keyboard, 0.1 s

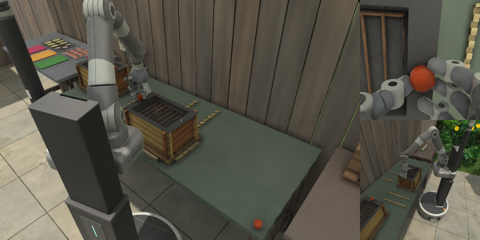R -255 780 1310, -1 100 0, -74 0 68, 23, tips 0 -21 174, 30 19 176, 0 25 178, -30 8 173. Base. Camera 1016, -2 59 80, 100 4 0

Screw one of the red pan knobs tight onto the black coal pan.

> s1 e4 x15
